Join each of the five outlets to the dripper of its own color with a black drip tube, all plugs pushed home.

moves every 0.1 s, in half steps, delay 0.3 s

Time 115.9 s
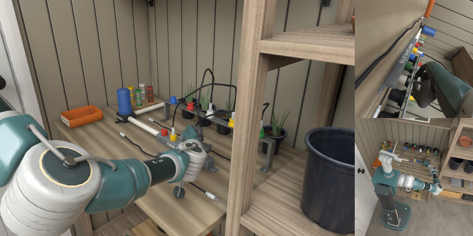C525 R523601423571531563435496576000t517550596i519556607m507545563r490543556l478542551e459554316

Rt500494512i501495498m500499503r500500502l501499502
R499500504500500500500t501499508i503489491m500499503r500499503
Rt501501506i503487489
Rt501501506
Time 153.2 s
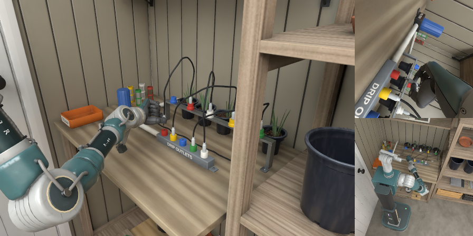C525 R491595461588527539459500591000t518538605i518557609m507546562r490543556l478542551e440581341

R498512500
R500524498
R500524498
R500516500t504526480
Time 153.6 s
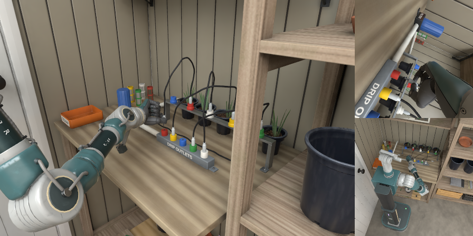C525 R491595461588528539459500591000t518539605i518557608m507546562r490543556l478542551e440581341

R498508502
R501504504
R503502506
hold
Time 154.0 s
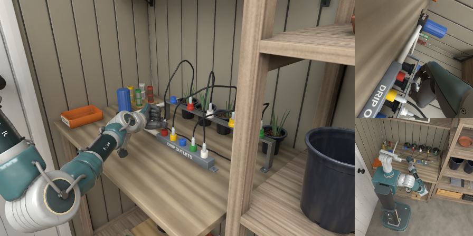C525 R491599461588528539459500591000t518539605i518557608m507546562r490543556l478542551e438582342

R496504501
R493506497
R493506497t504525481i508469470
hold
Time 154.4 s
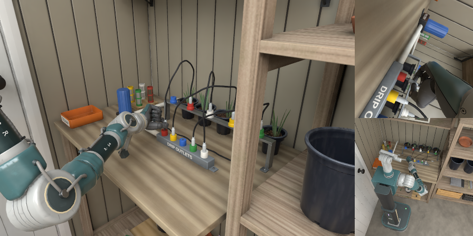C525 R492600462588528539459500591000t518539605i518557608m507546562r490543556l478542551e438582343

hold
hold
hold
hold
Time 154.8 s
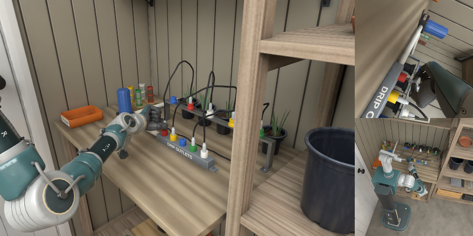C525 R491600461588527539459500591000t518539605i518558608m507546562r490543556l478542551e437582342

hold
hold
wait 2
R495510497t504525482
R495518493
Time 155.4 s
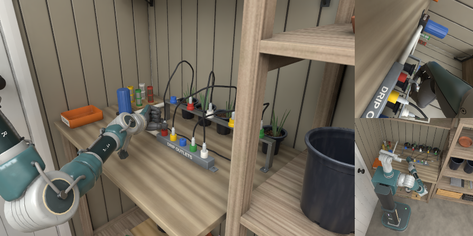C525 R491600461588527539459500591000t518539605i518558608m507546562r490543556l478542551e437583342

R496526490t504526482i509469469
R498530490498502500500
R498532490
R500536490
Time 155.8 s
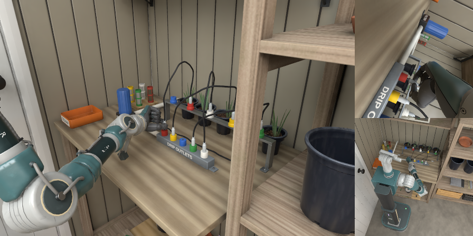C525 R491601461588527540459499591000t517539605i518558608m507546562r490543556l478542551e436583342

R502540489t507525478i508467473
R502542488
hold
R502528489
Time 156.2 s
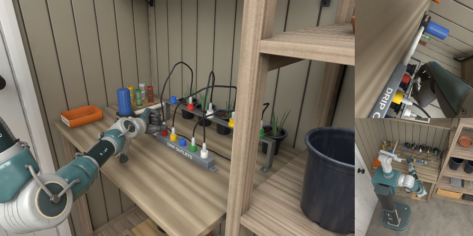C525 R491603460588526540459498591000t513542604i518561608m507546562r490543556l478542551e434584342

hold
hold
hold
hold
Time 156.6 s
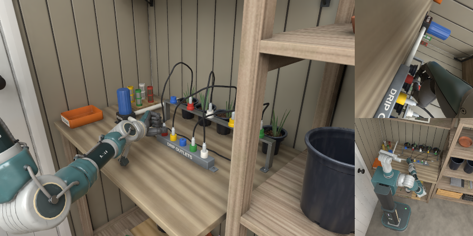C525 R491605460588526540459498591000t514543604i518562608m507546562r490543556l478542551e433584342

hold
hold
R498510502t504513491i504479489
R494496511t500500499i500499500
R494494511t500499500i500501500
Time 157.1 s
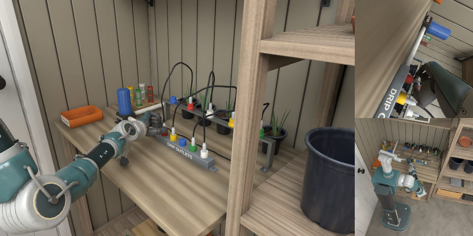C525 R491605460588526540459498591000t514543604i518563608m507546562r490543556l478542551e433584342

R493494507t499500499i499503500
R484490501t499500499i499503500
R470484493t500499499i500503500
R453470485497500509500t501489500i499508499m500499504r500499504l501499503
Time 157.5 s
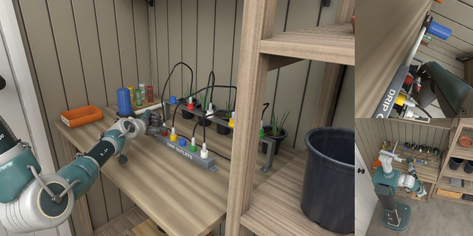C525 R491605461588528538460500592000t514540605i518563608m507546562r490543556l478542551e434584343

R443460485491504522500t502487502i499505499m500499506e509492482
R452458504487516532500t503490503i500502500m500500506r500497504l501498506e507500521
R464466526486526537500t502496501i500498500m500500506r500499505
R477470544488532538500m500499505r500499505l500500503
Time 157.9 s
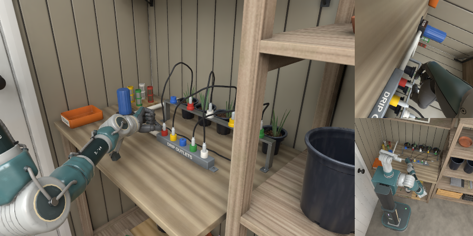C525 R484601459587532538460499592009t514533605i517569608m507545565r490542558l478541552e433584340

R483474549490534540500t501500500m499499504r500500504l500500502
R488476551492534542500m499499503l500500502e503494609
R492476550494536539500r500500502e526476601
R494476550498536539500m500500501r500500501e537466593
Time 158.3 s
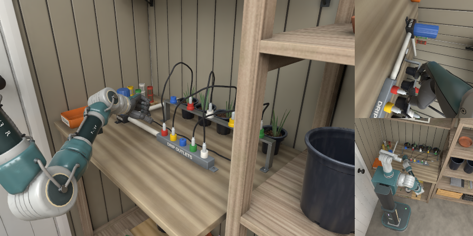C525 R478595464581556519478499598015t517526606i517568608m507544572r490540564l478540557e433586351

R492480552500536538500e534460588
R494480554502536540500e533456582
R494480554506536540500e530452576
R496482551508536537500e529452566
